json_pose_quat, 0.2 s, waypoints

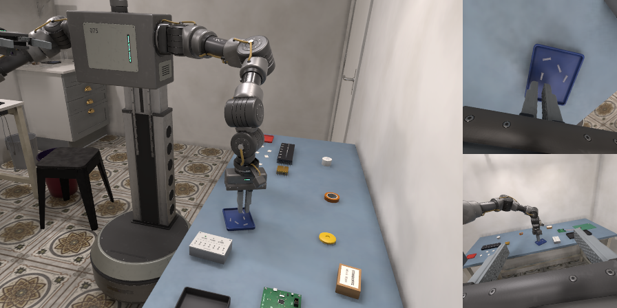R 436 -72 439, 16 98 -7, 98 -15 11, 110. L 483 606 31, 0 0 -100, 37 -93 0, 9. Camera 1260 738 549, -89 -20 -40, -24 97 4
{"right": {"position": [0.436, -0.072, 0.439], "rotation": [0.414, -0.531, -0.503, -0.542], "gripper": 0.110}, "left": {"position": [0.483, 0.606, 0.031], "rotation": [0.001, -0.982, -0.190, 0.001], "gripper": 0.009}}

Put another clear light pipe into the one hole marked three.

{"right": {"position": [0.435, -0.072, 0.439]}, "left": {"position": [0.501, 0.613, 0.027], "rotation": [0.000, -0.981, -0.196, 0.000]}}
